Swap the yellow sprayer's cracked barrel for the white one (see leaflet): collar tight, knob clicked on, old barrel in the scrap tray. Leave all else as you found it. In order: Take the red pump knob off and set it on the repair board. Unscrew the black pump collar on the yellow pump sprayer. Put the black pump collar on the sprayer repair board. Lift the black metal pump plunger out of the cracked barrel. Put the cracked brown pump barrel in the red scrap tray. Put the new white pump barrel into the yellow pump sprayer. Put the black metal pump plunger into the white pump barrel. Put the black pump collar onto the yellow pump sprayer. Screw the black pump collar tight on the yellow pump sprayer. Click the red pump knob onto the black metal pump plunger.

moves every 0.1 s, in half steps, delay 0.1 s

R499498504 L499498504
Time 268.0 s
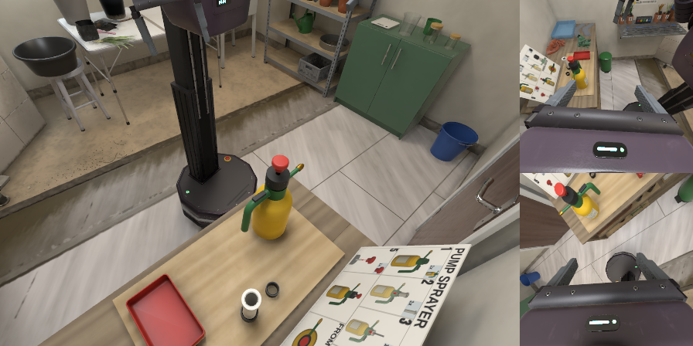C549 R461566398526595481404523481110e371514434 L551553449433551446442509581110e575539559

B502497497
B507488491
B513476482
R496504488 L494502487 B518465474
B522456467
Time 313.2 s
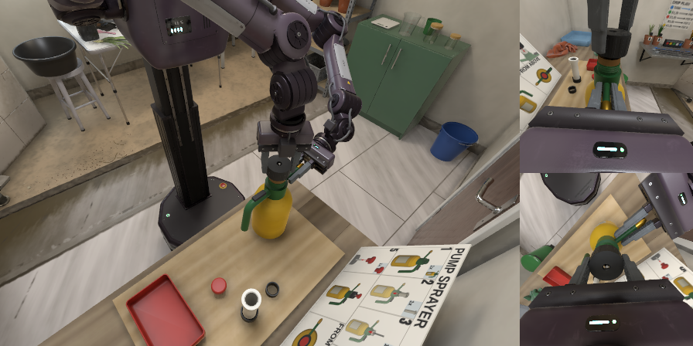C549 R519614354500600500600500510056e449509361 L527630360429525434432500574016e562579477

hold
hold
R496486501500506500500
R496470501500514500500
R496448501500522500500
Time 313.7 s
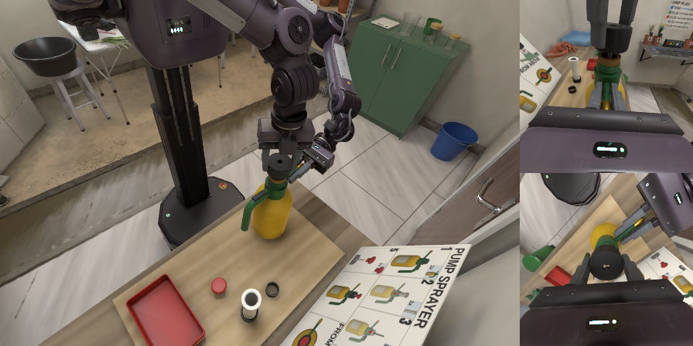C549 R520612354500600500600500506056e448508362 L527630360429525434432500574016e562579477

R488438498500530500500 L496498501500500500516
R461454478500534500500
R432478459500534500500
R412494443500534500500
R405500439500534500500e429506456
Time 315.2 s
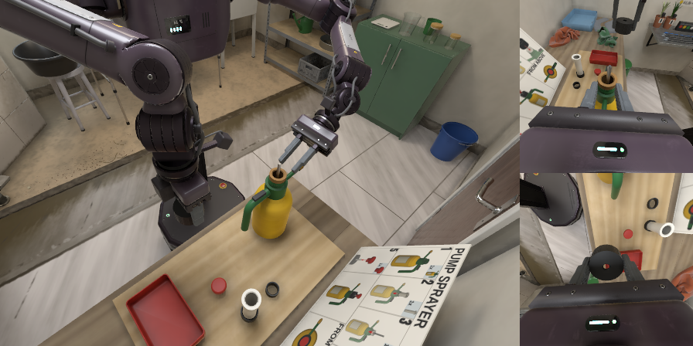C549 R470619322500600500560500420056e403523338 L524615357439551439429500570032e566567474

R486588493500534500500 L473498475
R492592497498534499500 L477498481
R495594502498534499500 L488500492
R495592502498534499500 L496498501
R496592501498534499500
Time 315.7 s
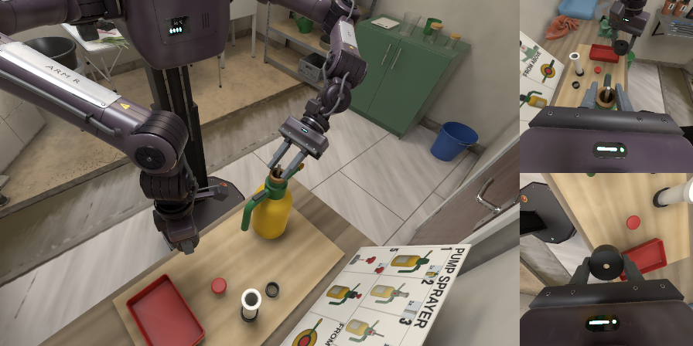C549 R468643320500600501533501406056e405536336 L518615351442557442429500570032e565567468

R496594501498534499500
R494594498500532500500
R494588498500530500500
R496570501498526499500
R497552503499518497500
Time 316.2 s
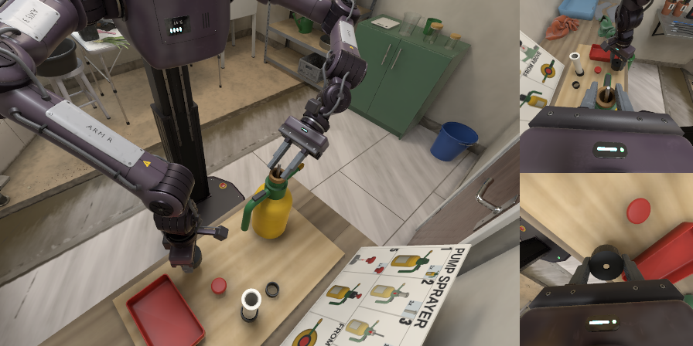C549 R466669319499600501502501400056e411552335 L518615351442557441429500570032e565567468

R499536502499510497500
R499524502
R499510502500500500500
hold
hold
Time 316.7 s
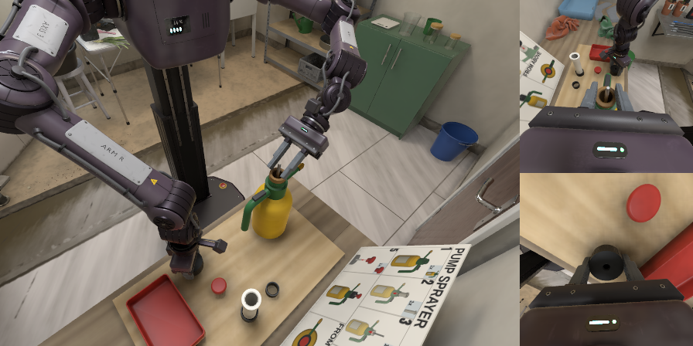C549 R466679319500600500493500400056e413558336 L518615351442557441429500570032e565567468

hold
hold
L499498502
L501498503
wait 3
R497500501500500500515 L497498501501500498468
hold
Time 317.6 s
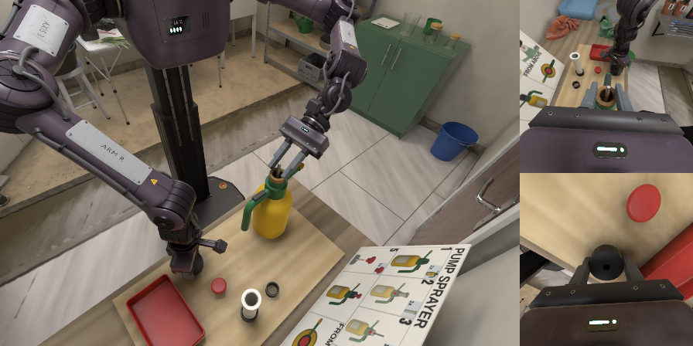C549 R466679319500600500493500400056e413558336 L518615351443557441429500570032e565567468

hold
L499500502
hold
R499498504
hold
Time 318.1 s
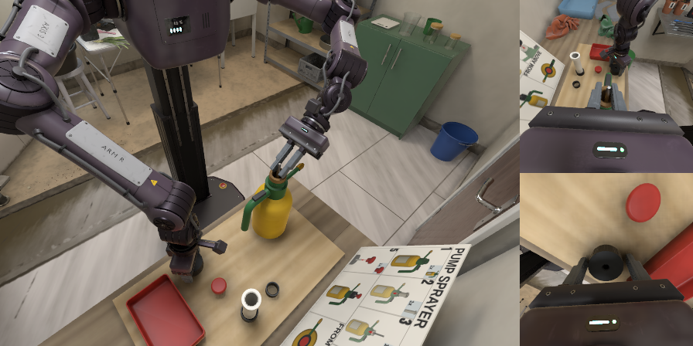C549 R466679319500600500493500400071e413559336 L518615351443558442429500570009e565567468

hold
R499488502 L499488504
R499472502 L499472502
R499448502 L499450502
R499422502499500497500e477454494 L499432504
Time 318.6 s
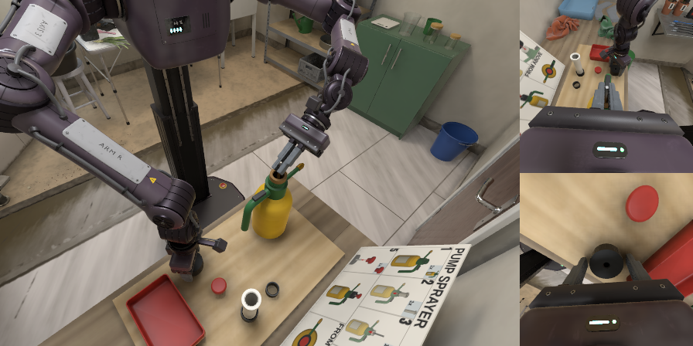C549 R466676319500600500493500400071e412557336 L518613351443558442429500570007e566566468

R503404503497502490500e457444495 L499418504
R507396505496506482500e435448498 L497416503
R509394505496506475500 L497414501
R511394506497506473500 L497416501
R514392507495508473500 L507420511
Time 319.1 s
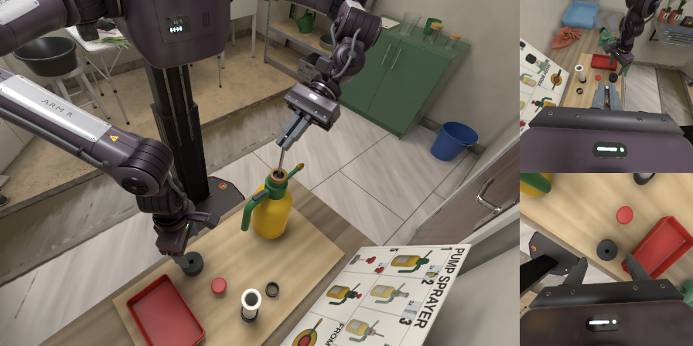C549 R468651319513599497489498401071e396543336 L518591352443558442428500570007e567558468

R521394512495508473500 L524432528
R533400522495506471496 L545452548
R547406536494506470500 L561478566
R560422547492508468500 L571496574
R568440554493510466500e490496505 L571500576499500502500
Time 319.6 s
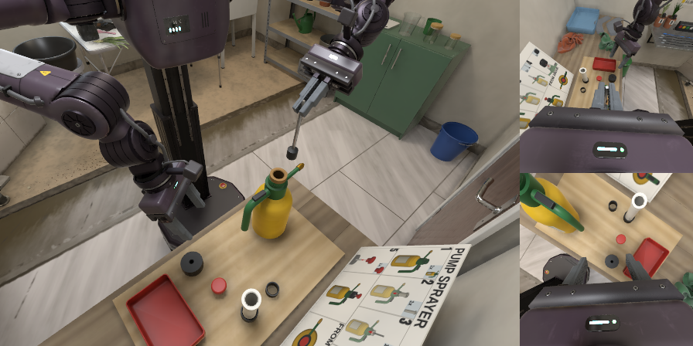C549 R475622324539591490482497402071e377539341 L527576361443558441428500570007e569551476

R571458557495508466500 L566498572
R576470561494508468500 L563500567
R579482564494508470500 L551500554
R580490567493506472500 L535500538
R577494565495506473500e567516477 L520500522
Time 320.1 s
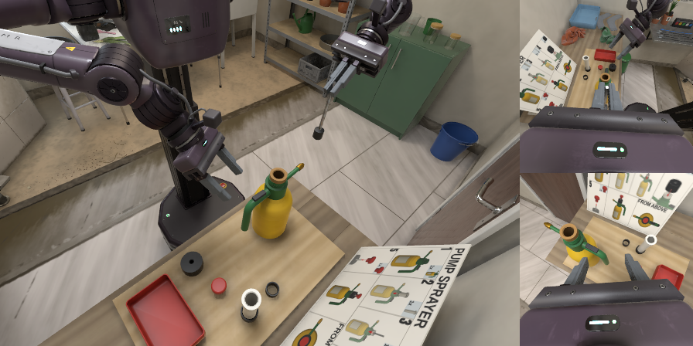C549 R499611342565573479472498404067e383541338 L546576380443557441428500570007e567550495

R572494561494506475500e569516484 L506498508
R557494550495504479500e562516486
R536496536497502484500
R518498521499502491500 L495498502
R507498509
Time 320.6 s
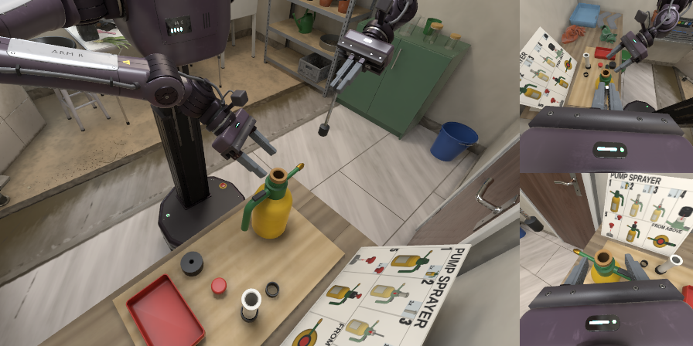C549 R514610354576559474468499405067e396544336 L548577382443557441428500570007e567550496

R501498503499500497500
hold
hold
R497498501
hold
hold
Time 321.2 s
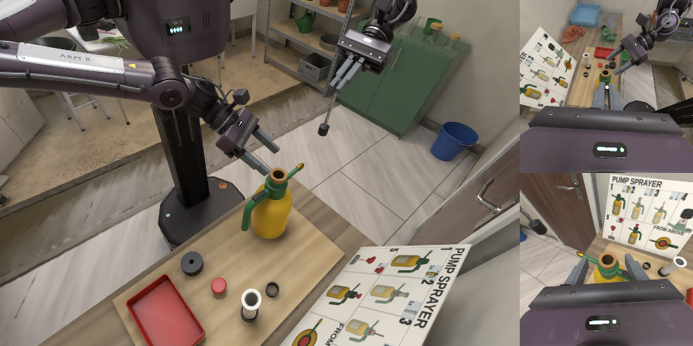C549 R516610356577557473467500405067e398544335 L548576382443557441428500570007e567550496

hold
R497498501 L496498501
R499498502
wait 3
R506510496500500500494
R517522493
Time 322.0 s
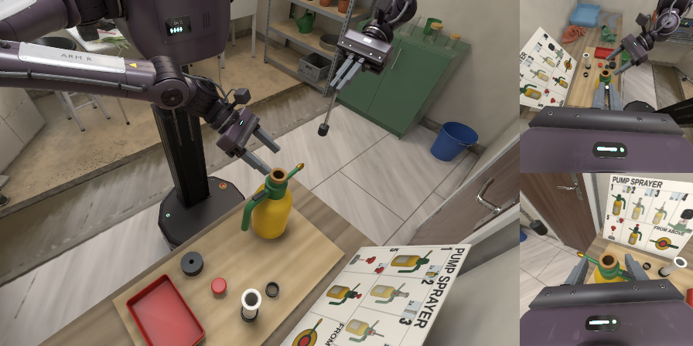C549 R516610356577557473467500405067e399545335 L548576382443557441428500570007e567550496

R525532490
R527534488
R522530491
R515522493
R506512496
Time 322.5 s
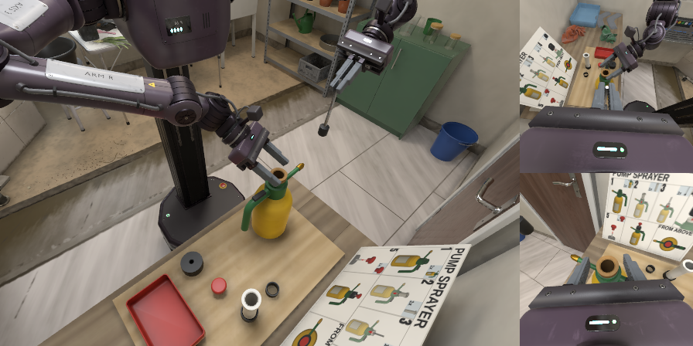C549 R523618353577557473467500405061e405549335 L548577382443557441428500570007e567550496

R502502501
hold
hold
R496500499
hold
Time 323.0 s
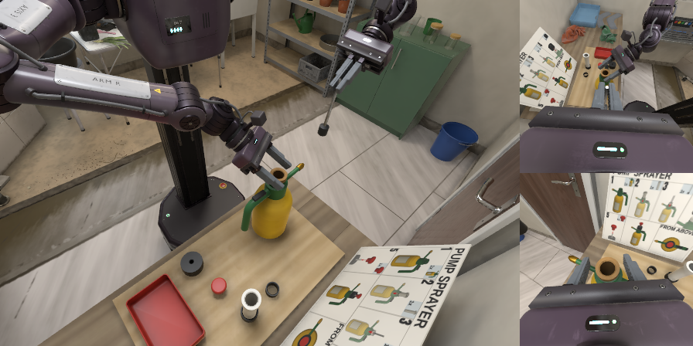C549 R524620352577557473467500405061e407550335 L548576382443557441428500570007e567550496

R496498501500500500467 L496498501
R497498501
hold
hold
hold
hold
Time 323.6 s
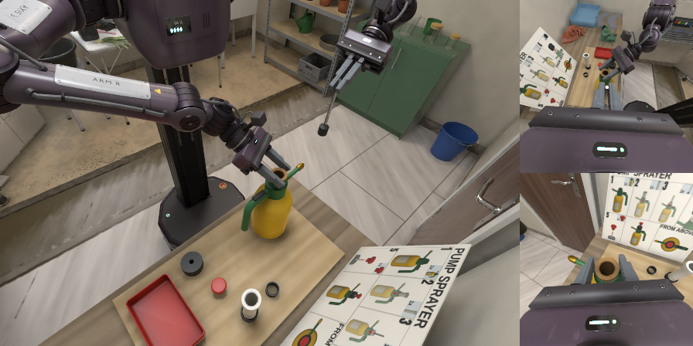C549 R524620352577557473467500405042e407550335 L548576382443557441428500570007e567550496

R496496501500500500490
R496482501500500500490
R498464499501500498490
R497444501e495472496
R497428503500500500500e498460499
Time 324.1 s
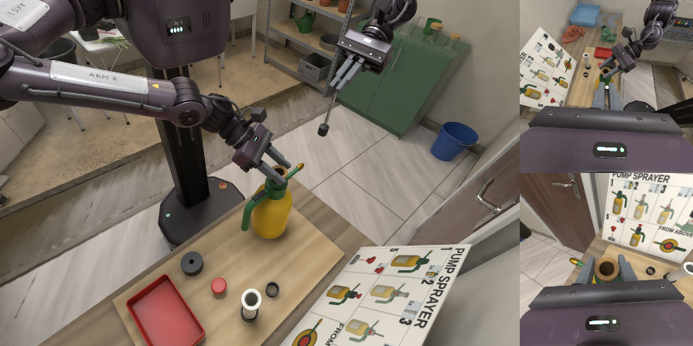C549 R524615352578557473467500405042e405546335 L548576382443557441428500570007e567549496

R497420501
R498420499
R497422501
R497426501
R498440499
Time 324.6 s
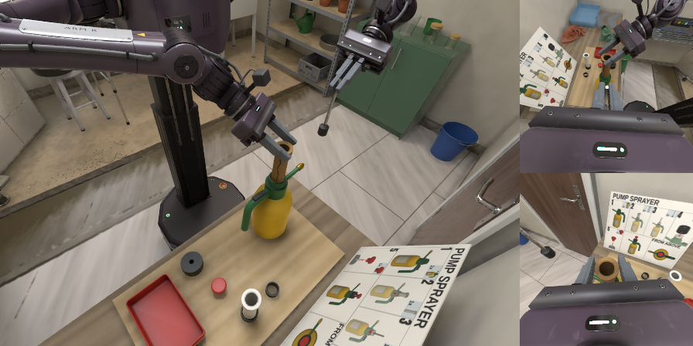C549 R524595352577557473467500405042e404538335 L548576382443557441428500570007e567549496

R497460501
R497480501
hold
hold
hold
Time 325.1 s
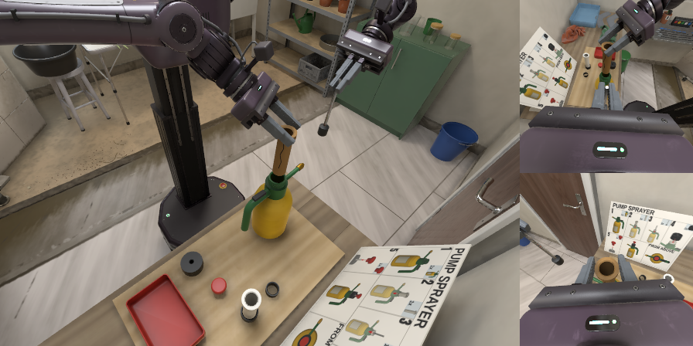C549 R525586352577557473467500406042e404534336 L548576382443557441428500570007e567549496

R483498488500502500500
R469498472500506500500
R451498453500510500500
R436498435500512500500e429506509
R429498426500512500500e421506514
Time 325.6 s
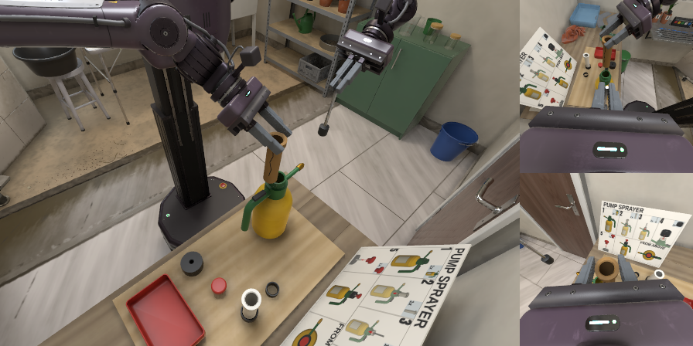C549 R517586344576558469462500407042e396535336 L548576382443557441428500570007e567549496

R425498423500514500500
R424500422500514500500
R425500423500514500500
R425500423500514500500
R426502421500514500500
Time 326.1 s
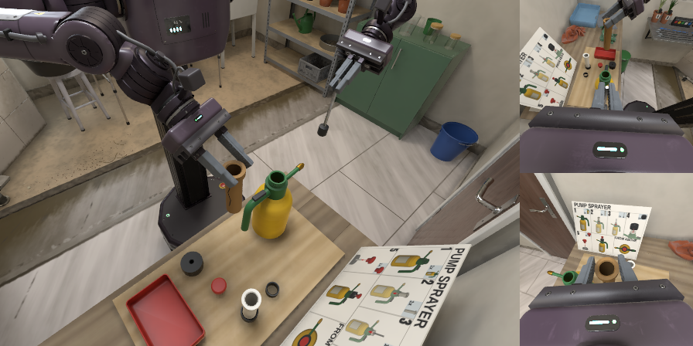C549 R497586322571558460451500413042e374539342 L548576382443557441428500570007e567549496

R426508421500516500500
R425516423498516499500
R429528426498518499500
R432540429500518500500
R437552438500518500500
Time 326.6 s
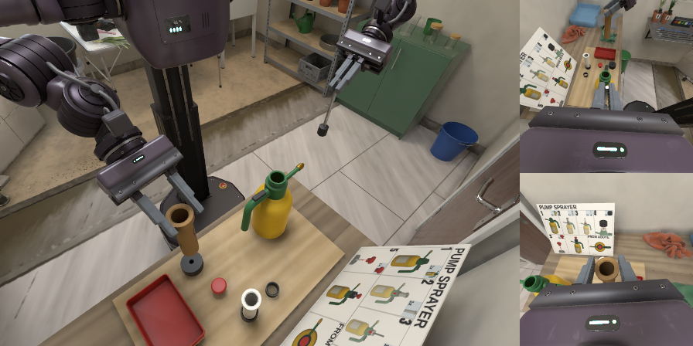C549 R477592300564557449438500422042e359544351 L547576382443557441428500570007e567549496

R445562445500518500500
R453572454500518500500
R461578461500520500500
R468586470498518499500e517506481
R474588478498516499500
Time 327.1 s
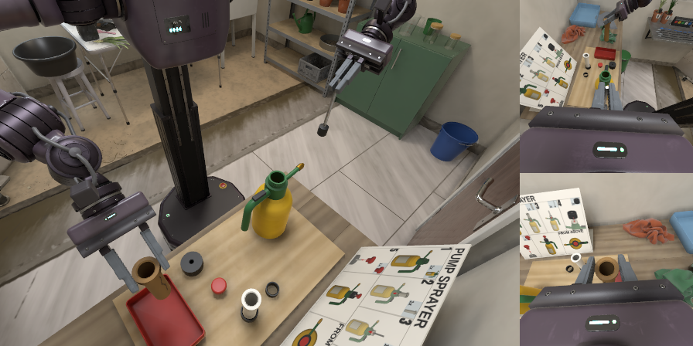C549 R464612286554558439425500434042e356547353 L547576382443557441428500570007e567549496

R481588483500516500500
R484594490500516500500
R487592493500514500500
R489586494500512500500
R491568495500510500500e545520475
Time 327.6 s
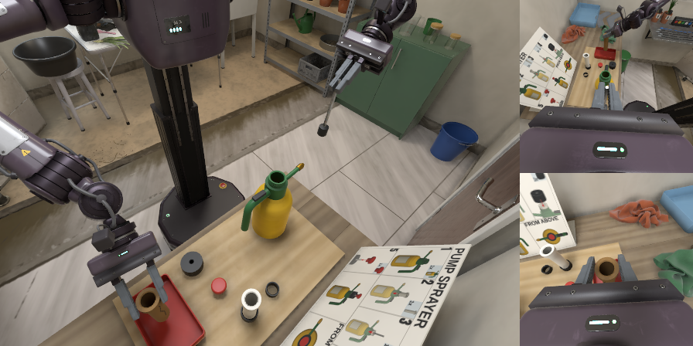C549 R459638281545558432416500445042e365552347 L548576382443557441428500570007e567549496

R492548497498508499500
R497530501
R497524503500500500526
R499510504
hold
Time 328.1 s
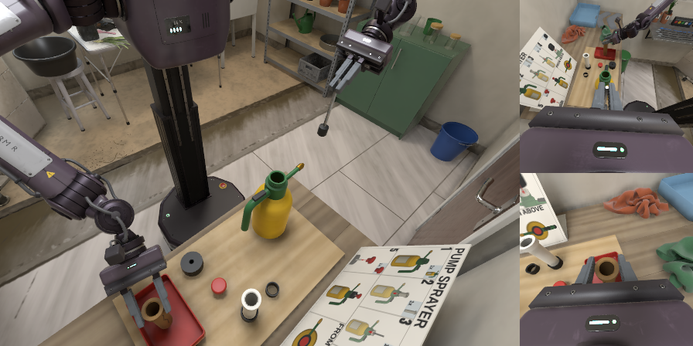C549 R458649280542557429414500449042e372556344 L548576382443557441428500570007e567549496

hold
hold
hold
hold
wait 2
R496486505
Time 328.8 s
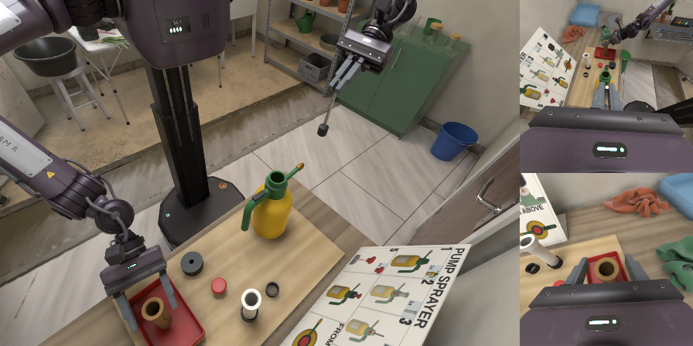C549 R458649281542557430414500449068e372556344 L548576382443557441428500570007e567550496

R494470511
R500456517
R514452522500496500500
R543466522500490500500
R573486521498484499500
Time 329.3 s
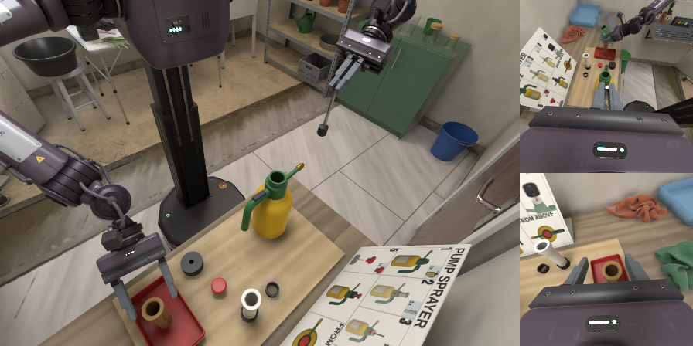C549 R460640284543557430415500447068e367554346 L547576382443557441428500570007e567549496

R591496519499482497500
R595502521499480497500e565508472
R594500522498480499500e566506475
R589498523498482499500e565508478
R583500523499484497500
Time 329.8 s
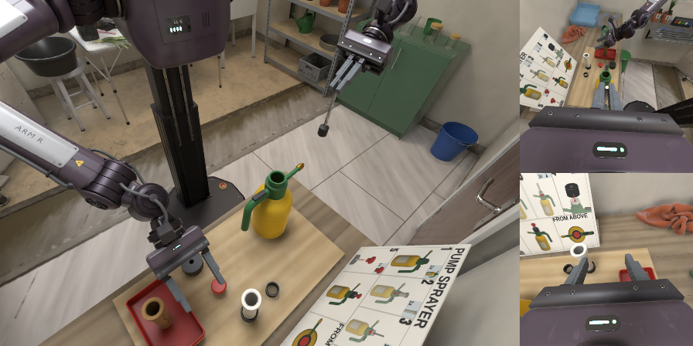C549 R486639289556556439426500433068e381555340 L548577382443557441428500570007e567549496

R574500520499484497500
R552500514498488499500
R533498509498494499500
R515498505500496500500
R504498501
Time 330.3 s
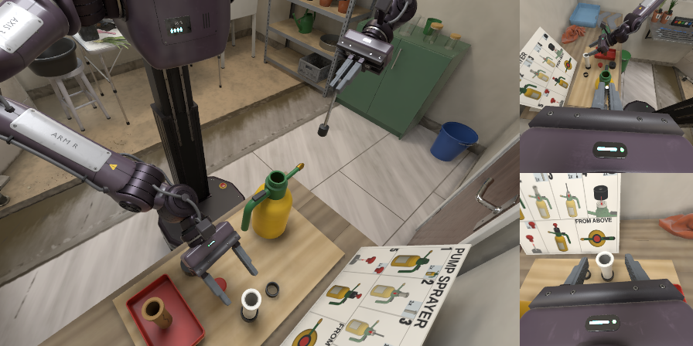C549 R501640293563555444433500425068e393558337 L548576382443557441428500570007e567550496

R499498502
hold
hold
hold
R508510494500500500494
R517522487
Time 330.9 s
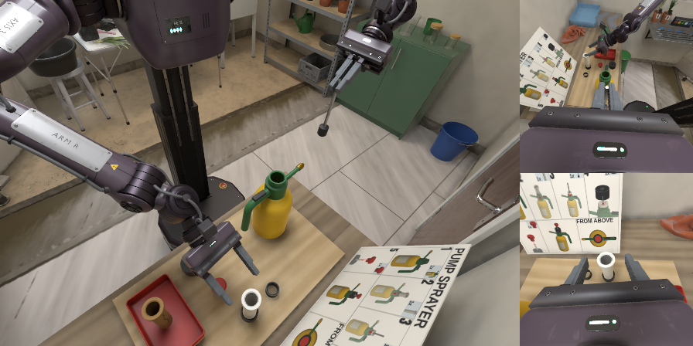C549 R503641292563555445434500425068e395558337 L548576382443557441428500570007e567550496

R522530485
R523534483
R521528484
R515520488
R506510494
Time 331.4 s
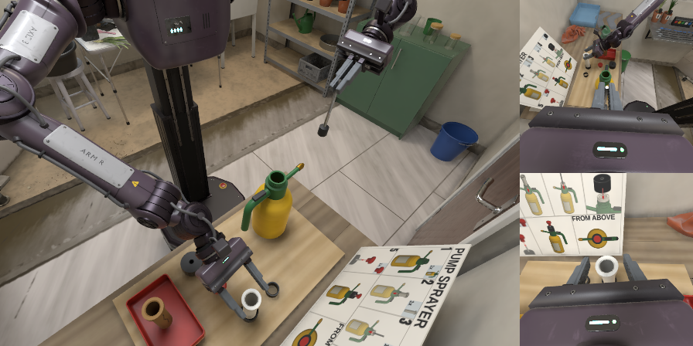C549 R509649288563555445434500425062e403563337 L548576382443557441428500570007e567550496

R501504498
hold
hold
hold
R497498501498500499467
hold
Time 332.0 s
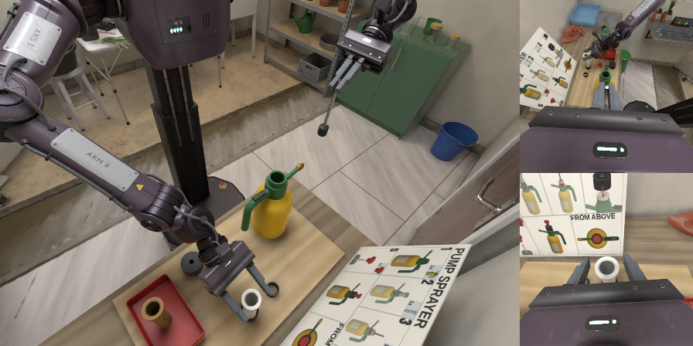C549 R509650287563555445434500425062e405564337 L548576382443557441428500570007e567550496

hold
hold
hold
hold
R497488501500500500490
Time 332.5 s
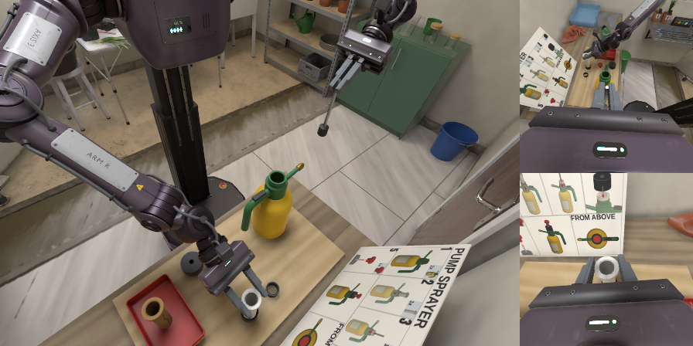C549 R509650287563554445434500425041e405564337 L548576382443557441428500570007e567550496

R497470501
R499450502
R499438504500498500500e485466495
R500422506500496500500e483458494
R501404509500492500500e472454496
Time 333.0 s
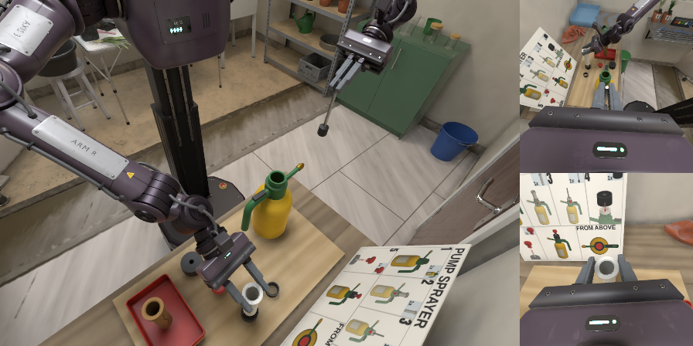C549 R509638288564554445435500424041e401559336 L548576382443557441428500570007e567549496

R502392511500490500500e466454499
R502388513500490500500e472454501
R502388518500488500500e474456501
R504390525500488500500e477460505
R509398541502488501500e486462504
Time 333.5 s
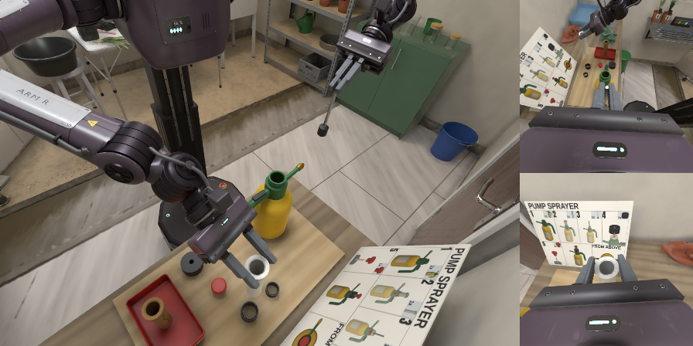C549 R511606292569554452443500418041e390544337 L548576382443557441428500570007e567550496

R512408562502488501500e490464505
R517426578500486500500
R520448594500486500500
R522464601501486498500
R522482605500486500500
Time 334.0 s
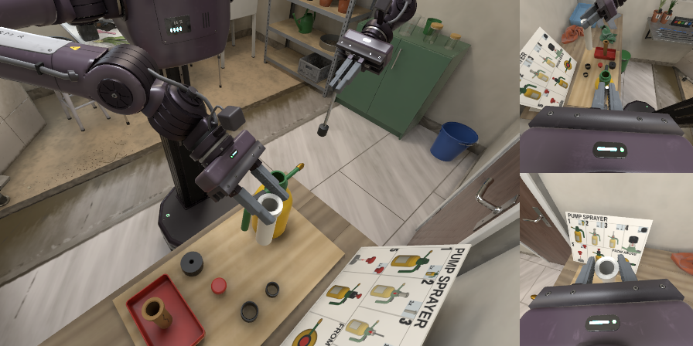C549 R515588312574554461453500412041e388538338 L548576382443557441428500570007e567549496

R522492607500488500500
R521502609500490500500e538490494
R520506607500490500500e544488494
R522504601500490500500
R517502584500490500500
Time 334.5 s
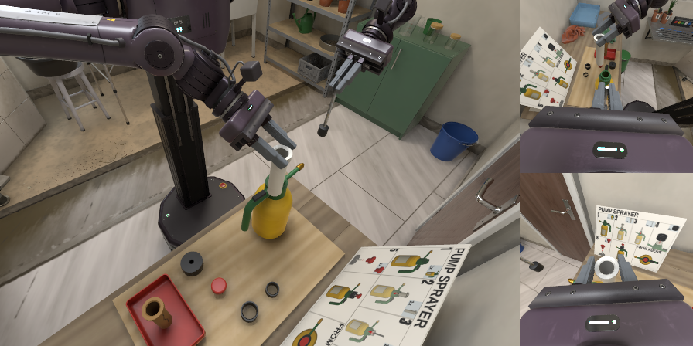C549 R521588341578554469463500407041e395535336 L548576382443557441428500570007e567550496

R509502558
R503502533501496498500
R499500515
R496500505
hold
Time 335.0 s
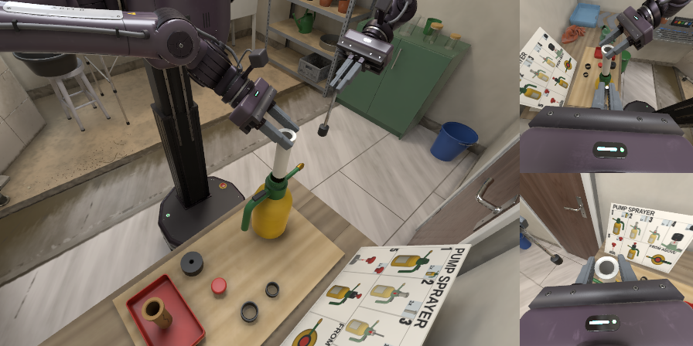C549 R524589353580554472467500406041e402535336 L548576382443557441428500570007e567550496

hold
hold
R497504501501500504500
R497514501502500507500
R498522499
R498532499
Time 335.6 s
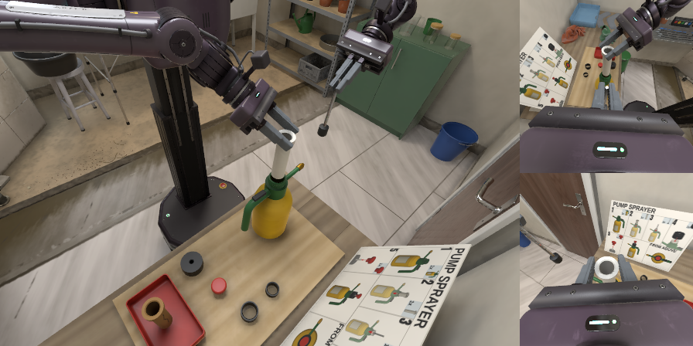C549 R524591353578557473467500406041e404535336 L548576382443557441428500570007e567550496

R496546501
R495562502
R496572501e510532495
R496574501e512530496
R497568501
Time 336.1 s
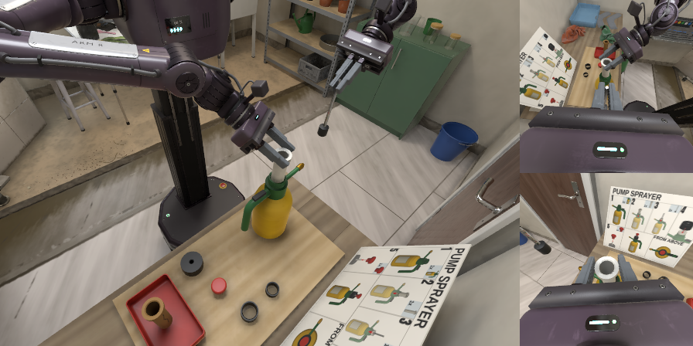C549 R524605352578557473467500406041e405542335 L548576382443557441428500570007e567549496

R497558501
R497540503
R496526501500500500530
R496512501
hold
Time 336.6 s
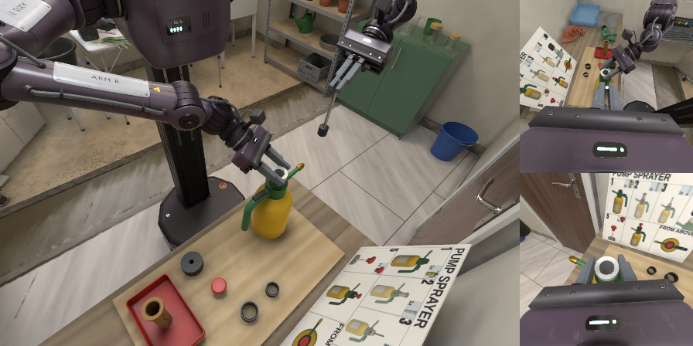C549 R524620352578557473467500406041e407548335 L548576382443557441428500570007e567549496

hold
hold
hold
R497498501
hold
hold
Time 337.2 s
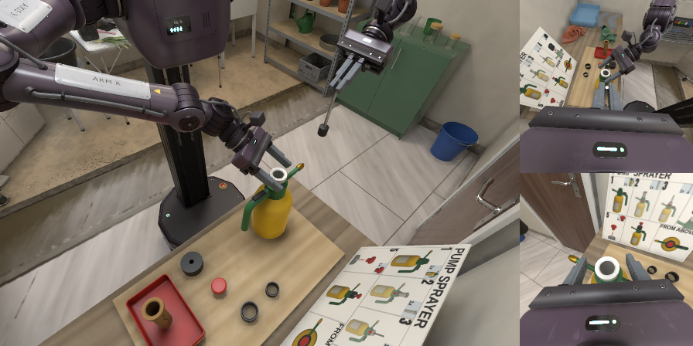C549 R524620353578557473467500406071e407549335 L548576382443557441428500570007e567549496

R485490505 L483500488
R471480509 L466504471
R457472508 L447508452
R447472505503500503500 L431508437e508508441
R441478494506498513500 L423510428e506510430
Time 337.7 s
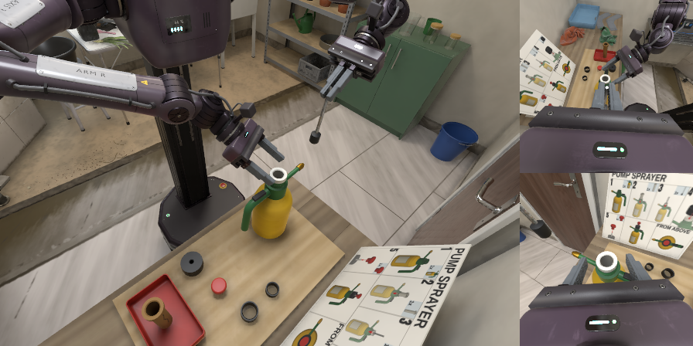C549 R518616354577557473467500406071e402547335 L540578374442557442429500570007e568551491

R437484486507494524500 L424512427e504508423
R437488480507494528500 L429512430e498514423
R440492479508496526500 L435508437e494512426
R455492484506498519500 L451506453
R471494492504498512500 L468504472
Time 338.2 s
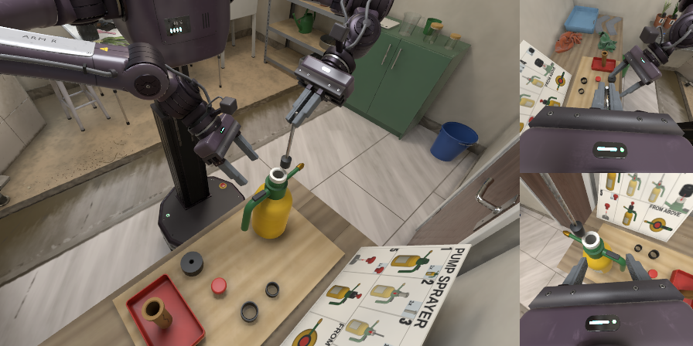C549 R501612349565573480471500404071e389539337 L521581354442557442429500570007e568553471

R484498497502498507500 L485502488
L494500498
R499498502499500502500
hold
hold
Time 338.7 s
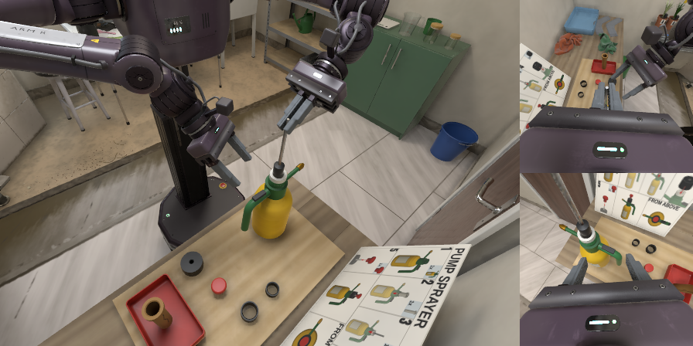C549 R499612348562576482472500404071e386538338 L518582351443557441428500570007e568554466

hold
hold
hold
L501498504
hold
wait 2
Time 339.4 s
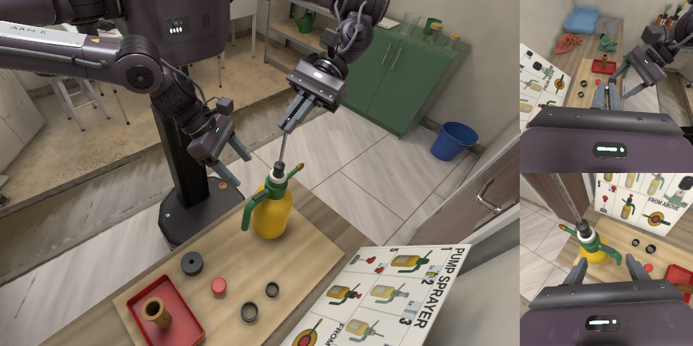C549 R499612348562577482472500404071e386538338 L518582351443557441428500570007e568554467

R486500491501498503500 L501504504
R472500477502498507500 L504510508
R455502459502498513500e473490510 L502518505
R443504444502494518500e468490512 L499524504
R436516435505494521500e471496511 L499536502
